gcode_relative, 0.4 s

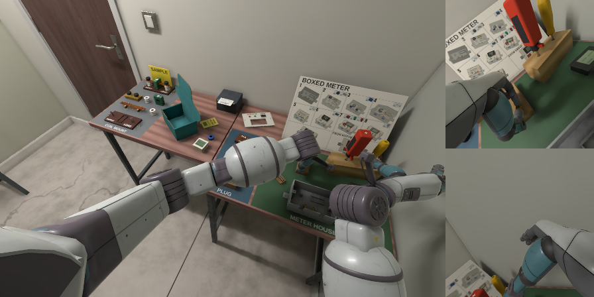R 538 -396 275, 86 -30 -41, -21 -95 24, 119, tips 21 -14 152, 30 130 154, 6 130 155. L 675 -201 33, 0 0 -100, -92 39 0, 0, tips 24 -44 133, 28 -71 135, 9 -54 82. Camera 104 18 726, 64 15 -75, 22 -97 0

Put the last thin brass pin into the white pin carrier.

T2 G91 G1 X-4.3 Y11.5 Z43.2 A-0.1 B-0.2 C1.5 S0.1
T2 M100 (middle) 0.0 -1.1 -1.3
